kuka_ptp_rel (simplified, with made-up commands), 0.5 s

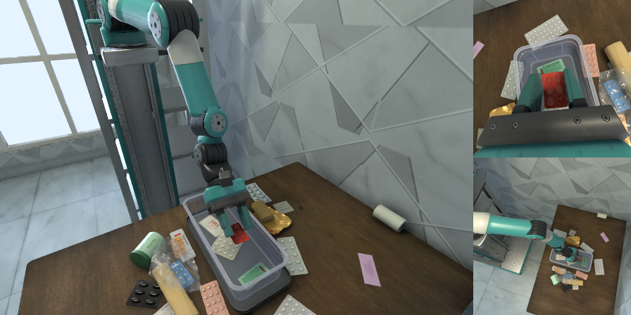R joints -12 89 72 13 -32 -164, 853 -25 115, 78 -4 -62, -5 -100 0, 36. Torso joints 904. Camera 1190 -208 529, -75 41 -51, 49 87 -1

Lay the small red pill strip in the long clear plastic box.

PTP_REL {A1 0.25, A2 5.87, A3 -8.07, A4 -0.52, A5 2.09, A6 -0.86}
GRIP(32.9)
